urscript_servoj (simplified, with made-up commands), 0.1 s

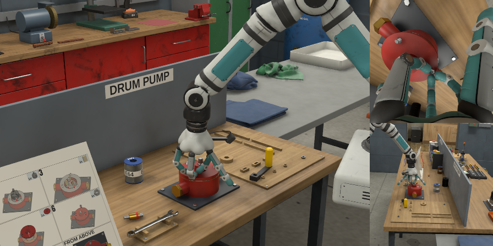R joints -11 31 108 -6 38 -48, 579 81 918, 6 -6 -100, 45 89 -3, 13, tips 0 -14 132, 111 -36 131, 9 12 132, -9 12 133, -112 -36 130. Torso joints 701. Base. Camera -1 1384 1613, 40 -85 -35, -91 -42 -1
servoj([-0.1858, 0.5456, 1.8815, -0.1128, 0.6678, -0.8331])
rq_move(233)
set_thumb([0.000, -0.014, 0.132])
set_index([0.111, -0.036, 0.131])
set_middle([0.009, 0.012, 0.132])
set_ring([-0.009, 0.012, 0.133])
set_little([-0.112, -0.036, 0.130])
set_torso([0.701])
set_base([0.000, 0.000, 0.0000])

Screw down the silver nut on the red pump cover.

servoj([-0.1854, 0.5467, 1.8797, -0.1135, 0.6695, -0.8283])
rq_move(245)
set_thumb([0.000, -0.010, 0.132])
set_index([0.113, -0.036, 0.130])
set_middle([0.007, 0.009, 0.132])
set_ring([-0.006, 0.008, 0.132])
